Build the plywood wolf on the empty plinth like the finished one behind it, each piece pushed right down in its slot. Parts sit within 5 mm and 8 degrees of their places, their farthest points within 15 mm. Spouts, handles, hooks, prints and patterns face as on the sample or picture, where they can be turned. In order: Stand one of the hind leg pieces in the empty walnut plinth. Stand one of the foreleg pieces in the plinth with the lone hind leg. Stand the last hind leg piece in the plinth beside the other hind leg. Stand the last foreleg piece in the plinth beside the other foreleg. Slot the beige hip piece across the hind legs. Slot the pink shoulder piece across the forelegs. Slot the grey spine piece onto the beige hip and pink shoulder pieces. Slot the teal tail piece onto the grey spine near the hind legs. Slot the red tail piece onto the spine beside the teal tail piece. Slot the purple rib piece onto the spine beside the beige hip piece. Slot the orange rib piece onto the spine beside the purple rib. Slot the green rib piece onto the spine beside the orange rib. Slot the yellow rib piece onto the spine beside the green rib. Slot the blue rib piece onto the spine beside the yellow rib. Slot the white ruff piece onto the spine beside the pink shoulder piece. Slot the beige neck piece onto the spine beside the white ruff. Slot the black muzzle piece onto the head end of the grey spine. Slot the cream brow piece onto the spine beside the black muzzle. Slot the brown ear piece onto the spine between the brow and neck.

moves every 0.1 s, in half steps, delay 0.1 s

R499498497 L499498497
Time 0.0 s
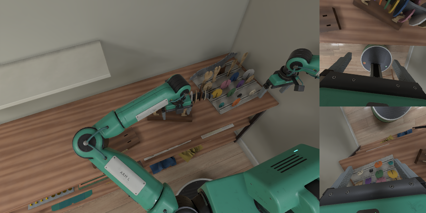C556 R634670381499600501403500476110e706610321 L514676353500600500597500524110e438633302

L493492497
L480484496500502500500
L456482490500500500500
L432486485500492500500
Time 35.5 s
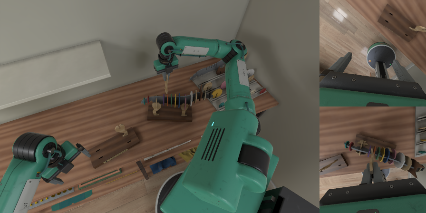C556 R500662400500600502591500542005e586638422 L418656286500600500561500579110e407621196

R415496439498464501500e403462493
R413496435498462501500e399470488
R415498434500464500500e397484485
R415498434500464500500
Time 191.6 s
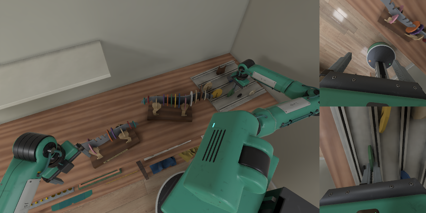C556 R622729437500600500451500587005e669658358 L418656286500600500561500579110e407622196

R455450556501488502500e471500565
R441458572500486500500e459494585
R433464579500484500500e452490589
R425468572500482500500e447490587
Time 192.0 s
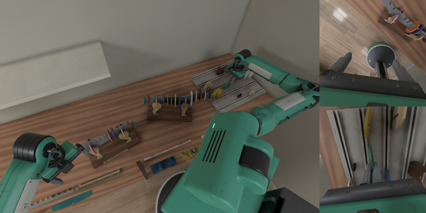C556 R613719448499600500444500583005e664656370 L418656286500600500561500579110e407622196

R416466560501480502500e444486582
R407468543501480502500e444490573
R399466527500478500500
R395466511500478500500
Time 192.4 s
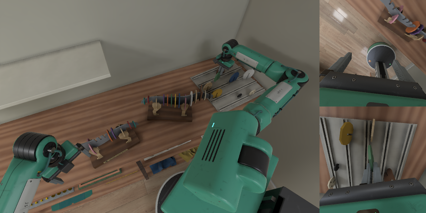C556 R595713462498600499433500574005e652654388 L418656286500600500561500579110e407622196

R394468500502478499500
R393468491503478501500
R397468485501480502500
R396468478500480500500
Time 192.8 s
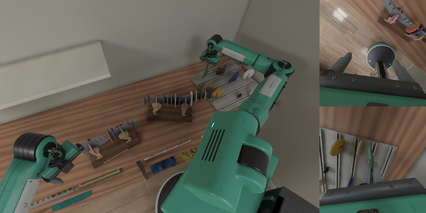C556 R571706463499600499421500561005e640651400 L418656286500600500561500579110e407622196

R396470474502480499500
R396470471502480499500
R399472468500478500500
R400474465500478500500e431480537 Le499500503
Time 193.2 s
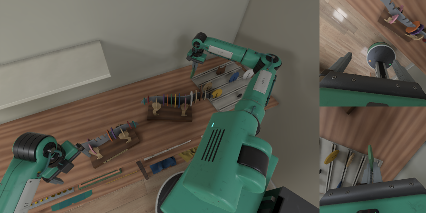C556 R548700458500600500413500549005e627649409 L418656286500600500561500579110e407622196

R398472461503480501500
R399472459503480501500
R400476456502480499500
R402478452500480500500
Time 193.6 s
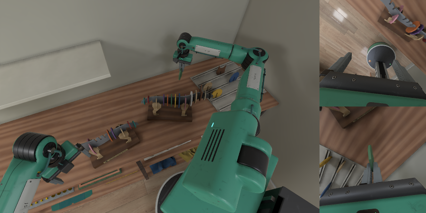C556 R525695450500600501406500534005e613645416 L418656286500600500561500579110e407622196

R405480449501480502500e421482522
R403480445501480502500e419480518
R406480441502480499500e411482516
R408482438502480499500e411484511
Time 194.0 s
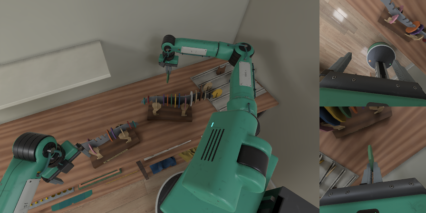C556 R504690440500600502402499519005e596641421 L418656286500600500561500579110e407622196

R410484437501480502500e415482507
R413486435501482502500
R415486430501482502500
R418488426500480500500
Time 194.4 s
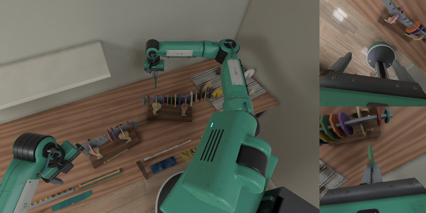C556 R484687426500600503400500505005e577638422 L418656286500600500561500579110e407622196

R419486425500480500500
R421486424501482502500
R424486420501482502500e413482481
R428486416500482500500
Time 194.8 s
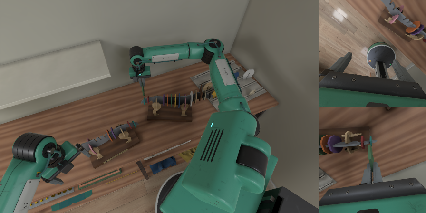C556 R465685410499600503400500490005e558636420 L418656285500600500561500579110e407622196

R430484415500482500500
R433486413498482501500
R435486412498482501500
R439484410498482501500
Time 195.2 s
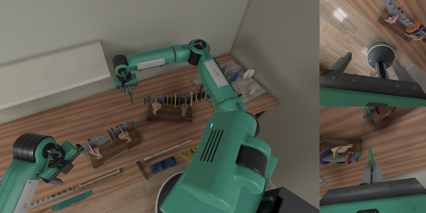C556 R450682391499600503403500477005e540632415 L418656285500600500561500579110e407622196

R441484407498484501500
R445484405498484501500
R445484405498484501500e424486447
R447486404500484500500
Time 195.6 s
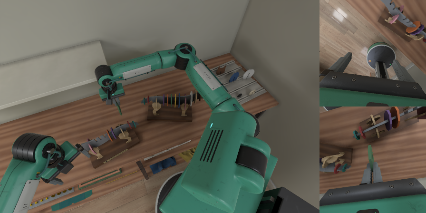C556 R436679371499600502407500464005e523631406 L418656285500600500561500579110e407622196

R448486406500482500500
R449490409498482501500
R454492418498486501500
R467498438498490501500
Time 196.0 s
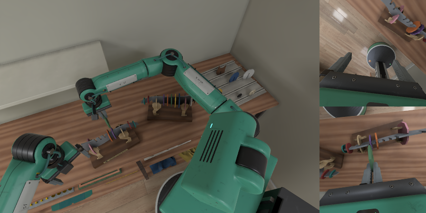C556 R424677350500600501412500453005e507628393 L417656285500600500561500579110e407622196

R479504461498494501500
R492516481
R501522497
R504516503
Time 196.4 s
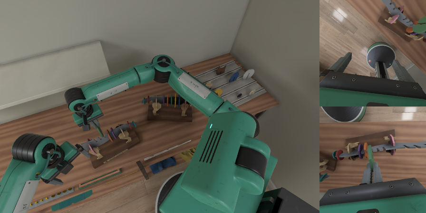C556 R418679340500600500415500448005e500630386 L418656285500600500561500579110e407622196

hold
hold
R504498498500498500500
hold
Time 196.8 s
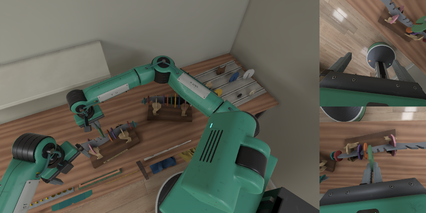C556 R418681341500600500415500448005e500631386 L417656285500600500561500579110e407622196

hold
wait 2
R505498502
R508498502
hold
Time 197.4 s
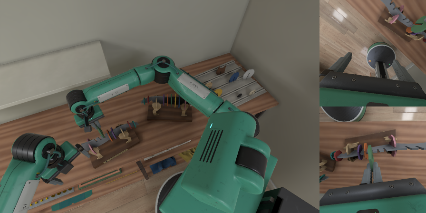C556 R418681340500600500415500447005e500631386 L417656285500600500561500579110e407622196

hold
hold
R502502499
R500504500498502501500
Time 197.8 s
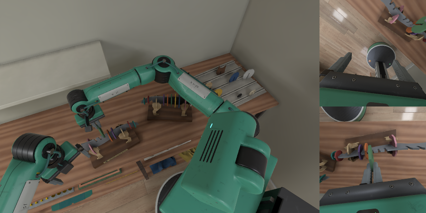C556 R419681341500600500415500447005e501631386 L417656285500600500561500579110e407622196

R501506502
R503508501
R503512501
R503516501
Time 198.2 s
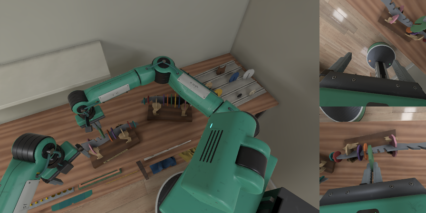C556 R418683341499600499415499448005e500632386 L417656285500600500561500579110e407622196

R504528500
R504538500
R504548500
R504550500
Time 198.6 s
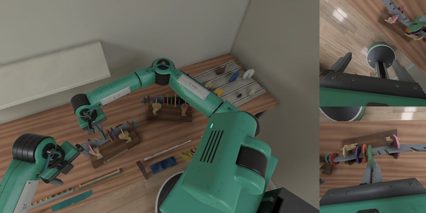C556 R418689341499600499415499448005e500635387 L418656285500600500561500579110e407622196

R504550500
R503548501
R503546501
R504542500
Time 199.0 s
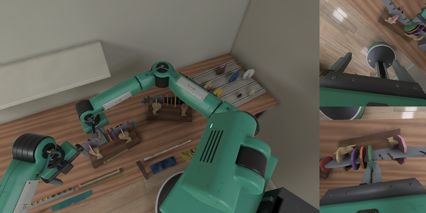C556 R418699341499600499414499448005e500640387 L418656285500600500561500579110e407622196

R503528501
hold
hold
hold
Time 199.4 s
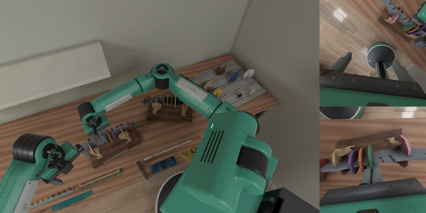C556 R418702341499600499414499448005e500643387 L418656285500600500561500579110e407622196

R504506500
R504502500500500500510
R504500500500500500506 L503498501
hold
hold
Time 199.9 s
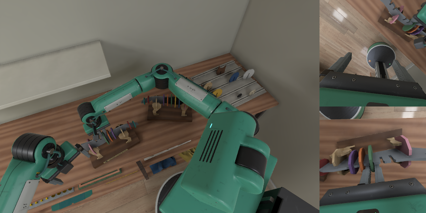C556 R418703341500600499414499448011e500643388 L417656285501600500561500579110e407622196

R504494500
R503478501
R503460501
R503450501
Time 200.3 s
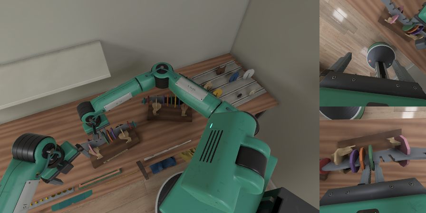C556 R418700341500600499414499448011e500642388 L417656285500600500561500579110e407622196

R505452502
R514464509500504500500
R525476518500508500500
R547484534500512500500e539488538
